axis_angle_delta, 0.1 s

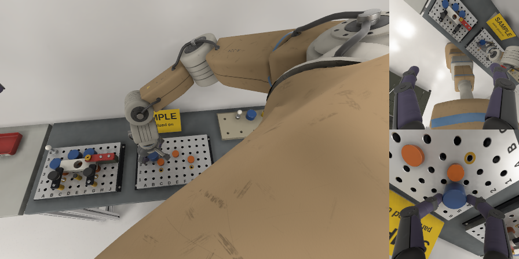R 364 -147 51, 15 0 -99, -4 100 0, 38, tips 0 -27 146, 0 28 146. L 402 77 527, 0 0 -100, 0 -100 0, 126, tips 0 75 146, 0 -74 147. Base. Head -49 60. Camera 60 -51 723, 33 -37 -87, -75 -66 0

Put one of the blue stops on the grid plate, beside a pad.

right position: 0.1 0.0 -0.2; rotation: 0.41 -0.86 0.30 0.1; gripper: 2.4; thumb: 0.0 1.1 -0.3; index: 0.0 -1.7 -0.5
left position: 0.0 0.0 0.0; rotation: -0.66 -0.74 0.15 0.1
